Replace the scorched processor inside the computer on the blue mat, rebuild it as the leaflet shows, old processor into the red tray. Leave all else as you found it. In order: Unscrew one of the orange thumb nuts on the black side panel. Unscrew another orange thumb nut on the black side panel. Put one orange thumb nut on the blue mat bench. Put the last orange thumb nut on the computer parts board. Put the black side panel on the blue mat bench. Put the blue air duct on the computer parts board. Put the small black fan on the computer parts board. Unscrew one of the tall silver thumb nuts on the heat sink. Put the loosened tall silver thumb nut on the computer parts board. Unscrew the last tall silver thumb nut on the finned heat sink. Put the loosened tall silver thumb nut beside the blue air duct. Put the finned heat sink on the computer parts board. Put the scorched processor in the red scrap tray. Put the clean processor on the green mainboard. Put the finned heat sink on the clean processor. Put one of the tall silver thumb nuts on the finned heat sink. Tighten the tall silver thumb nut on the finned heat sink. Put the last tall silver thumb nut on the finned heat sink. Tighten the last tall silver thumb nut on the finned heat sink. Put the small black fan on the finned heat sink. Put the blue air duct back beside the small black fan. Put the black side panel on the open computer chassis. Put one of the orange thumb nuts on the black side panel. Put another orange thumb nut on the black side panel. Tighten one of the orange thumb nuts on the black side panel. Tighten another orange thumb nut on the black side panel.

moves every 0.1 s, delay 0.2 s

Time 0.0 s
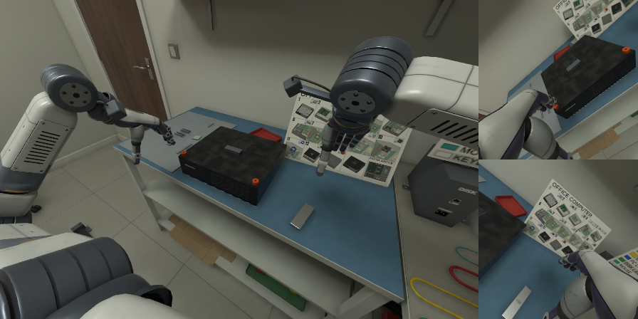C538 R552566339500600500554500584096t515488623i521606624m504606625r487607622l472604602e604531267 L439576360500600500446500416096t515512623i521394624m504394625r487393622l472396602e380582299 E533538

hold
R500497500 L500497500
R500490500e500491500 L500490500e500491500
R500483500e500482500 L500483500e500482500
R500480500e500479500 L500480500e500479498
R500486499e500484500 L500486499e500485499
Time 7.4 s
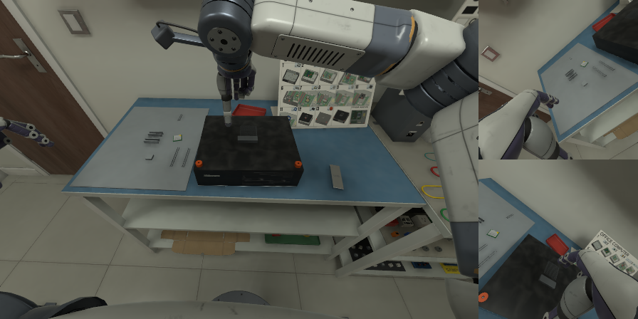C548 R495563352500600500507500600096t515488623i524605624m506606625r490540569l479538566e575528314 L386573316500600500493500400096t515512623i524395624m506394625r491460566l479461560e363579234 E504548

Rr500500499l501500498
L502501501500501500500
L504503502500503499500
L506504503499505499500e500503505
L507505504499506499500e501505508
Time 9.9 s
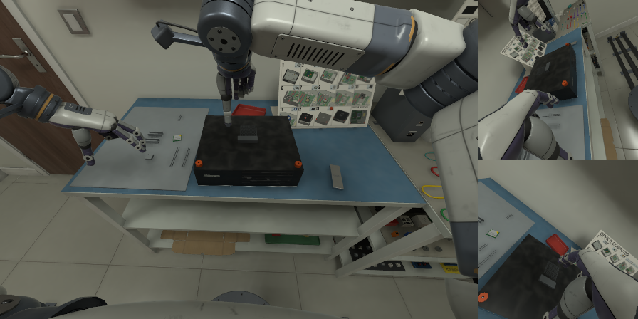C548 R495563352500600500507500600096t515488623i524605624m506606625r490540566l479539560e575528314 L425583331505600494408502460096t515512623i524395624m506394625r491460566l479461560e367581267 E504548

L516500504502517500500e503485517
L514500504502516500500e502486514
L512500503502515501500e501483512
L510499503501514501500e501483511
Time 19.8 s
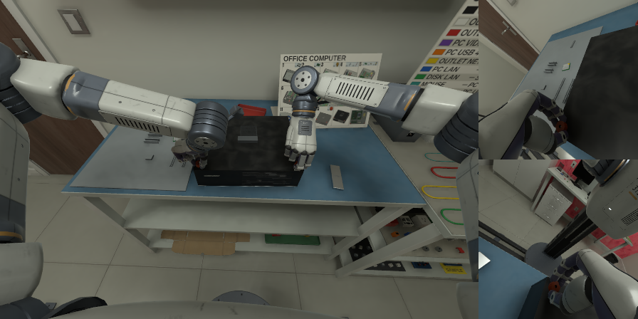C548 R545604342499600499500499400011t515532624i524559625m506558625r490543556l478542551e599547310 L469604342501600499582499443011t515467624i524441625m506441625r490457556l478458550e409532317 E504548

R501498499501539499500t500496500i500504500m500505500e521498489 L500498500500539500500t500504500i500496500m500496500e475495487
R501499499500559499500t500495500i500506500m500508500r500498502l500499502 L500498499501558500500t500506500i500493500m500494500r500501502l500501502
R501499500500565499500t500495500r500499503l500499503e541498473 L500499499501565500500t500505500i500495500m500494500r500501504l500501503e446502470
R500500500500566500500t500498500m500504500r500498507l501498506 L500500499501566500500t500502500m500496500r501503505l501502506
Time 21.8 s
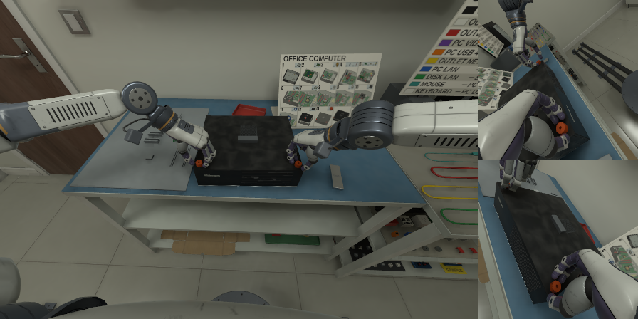C548 R545603342501600499451501587025t515527624i524566625m506567625r490540566l479539559e624525280 L469603342500600499400500510025t515473624i523434626m506433625r490460566l479461560e380549299 E504548

R499500501500556499500e464488537 L500501500501555500500
R499500500500562499500e452484543 L500501500500562500500
R500500501500566499500 L500500501500565500500
R500500501500566499500e446493539 L500500501500566500500e548497528
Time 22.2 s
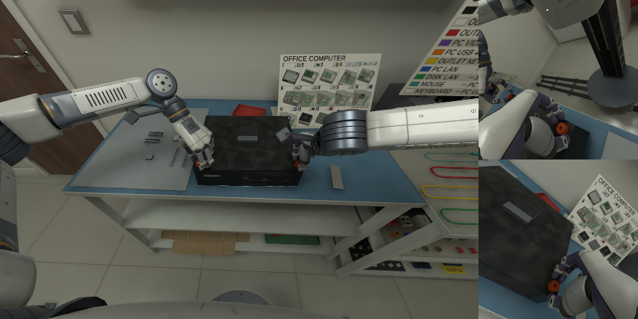C548 R545603342500600499519501598025t515527624i524566625m506567625r490540566l479539559e617527289 L469604342501600500430501571025t515473624i523434626m506433625r490460566l479461560e391552310 E504548

R500501500499567499500 L501500500501567500500e547480523
R499501499499553499500t500505500i500495500m500495500 L500500500501553501500t500495500i500506500m500505500e536471514
R499501498499529499500 L500501500501529502500
R500502498499510499500i500495500m500495500 Lt500495500i500506500m500505500
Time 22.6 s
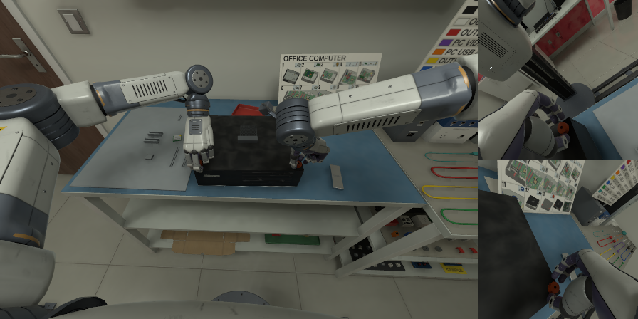C548 R546604342500600500588500548025t515527624i524566625m506567625r490540566l479539559e598524303 L470604342502600499510501599025t515473624i523434626m506433625r490460566l479461560e409550320 E504548

Rt500504500i500495500m500495500 Lt500501500i500506500m500505500
Rt500499500i500495500m500495500 L499501500m500505500
Ri499500500m500495500 Lt500498500i500502500m500501500
Rt501505499i499498499m500499499 Lt501491498i499503498m500501499r500500499l500500499
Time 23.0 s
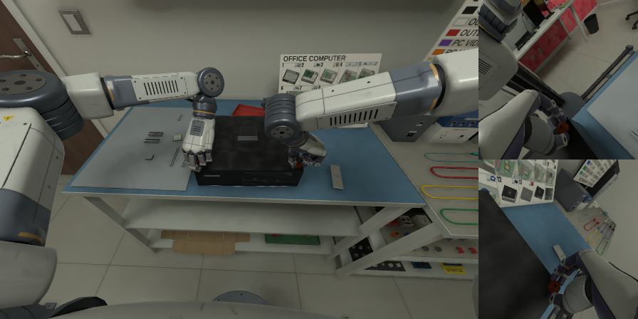C548 R545604342500600500594500534014t515531625i524561626m506561625r490540566l479539559e593525307 L470604342500600499525501597016t515471625i524441626m506440625r490460566l479461560e414545322 E504548

R500500500500496500500t501512497i499495498m500497498r500500497l500501498 L500501501500496500500t501487497i499504498m500502498r500500497l500500497
R500500501500475501500t501511497l501500497 L500501501500475500500t501485496i499506498m500504498l501500497e485499493
R500500501500452501500t501510497i499494498m500496498e532495479 L500500500501452500500t501489497i499506498m500503498r500500497l501499497
R501500500501437501500t501511497i499494498m500495498r500500497l501500498 L500499499500437500500t502490497r500500497l501499497
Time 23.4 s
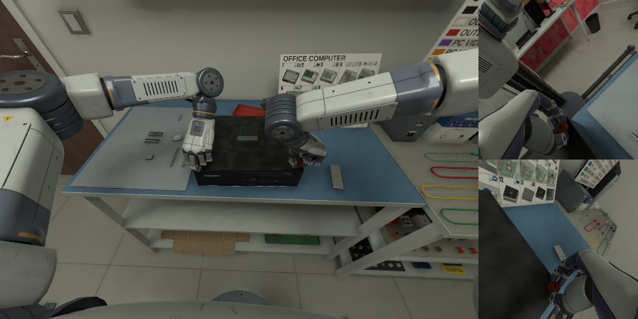C548 R545604342500600499593500538013t515532624i524560625m506559625r490540565l479539558e593525307 L470604342500600499521500598013t515469624i524441626m506441625r490460564l479461558e414545322 E504548

R500500500501434500500t501512497i499494498l500500498e552504463 L501500499500434499500t503489497i499506498m499505498e454502473
R500500500500435500500t501514496i499493498m500494498r500500497l500500498 L501500500499434499500t504486496i499506498r500500497l500500498
R500499500500436500500r500500497l500500498e548513457 L501499500500436499500r500500497l500500498e454495465
R500499500500445501500t502514496l500501498e536510463 L500499500500445499500t504485496l500500498
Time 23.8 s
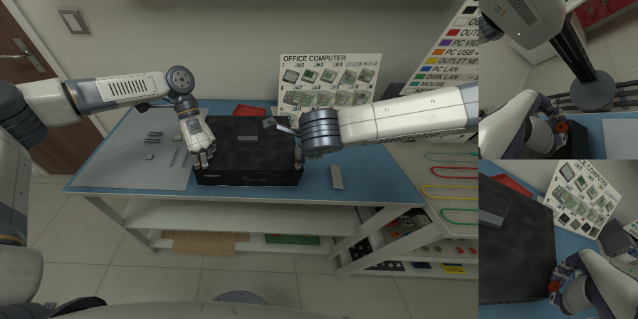C548 R546604342500600499535500594012t515532624i524559625m506558625r490540561l479539555e608525296 L470604343500600500443499582012t514469624i524442625m506442624r490460561l479460555e400546315 E504548

R500500499500451501500m500494497r500501497l500501498e523503471 L500499500500451499500i498507498r500499497l500499498
R499500499500457501500l500501498 L501499500500456499500
R499500499500460501500 L501499500500460499500
R499500500500463501500i498492497r499501499l500501499 L501499500500463499500e487486481
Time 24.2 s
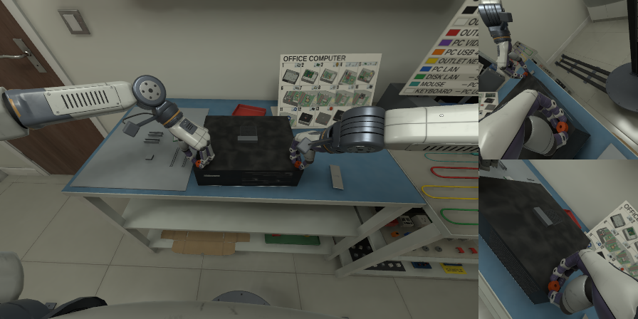C548 R546604342501600499463501593011t515533624i524560626m506559625r491541558l479540553e623528282 L469604343500600500403500523011t514468624i524442626m506442624r490459557l479460552e385544303 E504548

R499500500501465501500e510524498 L501500500500465499500r499499499l500499499e493479484
R499499500500465501500e511538502 L501499500501466500500
R500499500500465501500t503514495i499494498r500501499l500501499e508543506 L501499500501466500500
R500500500500465500500t503512497i499495499m500495498e502535510 L501500500500466500500e500486494
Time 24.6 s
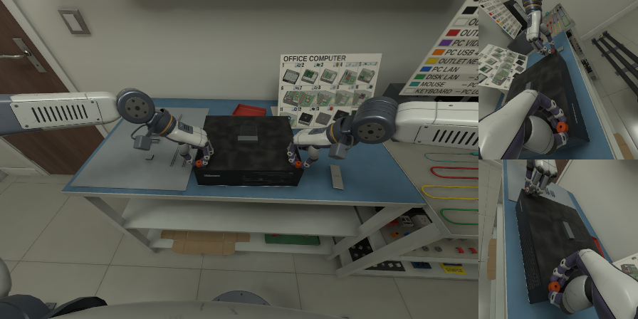C548 R546604342500600500424500564011t514532624i524559625m506559625r490542557l478541551e627531279 L470604343501600499404500473012t514468624i524442626m506442624r490458556l478459551e380538296 E504548

R500500499500466500500t503513496i499494498m499494498r500501499 L501500499500466500500e499501499
R500500499500465500500t502510497i499495498m500496498r500501499 L501500500500465500500e498515504
R499500499500460500500 L500500500500461500500t506485495i499506497r500499500e502523510
R500500499500454500500m500496498 L500500500500454501500
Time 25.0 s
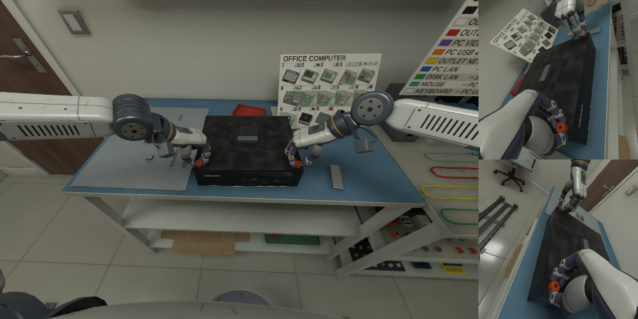C548 R546604342500600500403500523011t515533624i524559625m506559625r490542556l478542551e628545282 L470604343500600499426500433011t513468624i523443625m506442624r490458556l478458551e379533293 E504548

R500500499500449500500 L500500501500449501500
R500500499500444500500t503512496i499494498m500495498e466507538 L501499501501443501500
R500500500500440500500t503514496i499493498m500494498 L501499501501439501500
R500500500500436499500e455498538 L500499501500436501500
